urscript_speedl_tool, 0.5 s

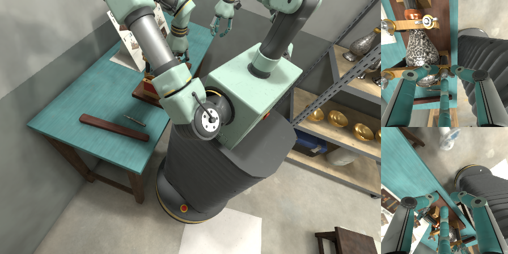R 231 492 913, 0 100 0, 10 0 -100, 28, tips 0 -22 147, 19 11 147, -19 11 147. L 26 540 672, 0 100 0, 99 0 10, 29, tips 0 23 147, 19 -11 146, -19 -11 147. Base. Camera 1522, 15 83 54, 98 -18 0

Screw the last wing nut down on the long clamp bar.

speedl(in_tool([0.000, 0.000, 0.000, 0.00, 0.00, 0.00]), a=5) # right
rq_move(205) # right
set_thumb([0.000, 0.000, 0.000]) # right
set_index([0.000, 0.000, 0.000]) # right
set_middle([0.000, 0.000, 0.000]) # right
speedl(in_tool([-0.044, -0.047, -0.032, 0.00, 0.00, -0.80]), a=5) # left
rq_move(130) # left
set_thumb([0.000, 0.047, -0.003]) # left
set_index([0.034, -0.020, 0.002]) # left
set_middle([-0.035, -0.020, -0.001]) # left
set_base([0.000, 0.000, 0.000])
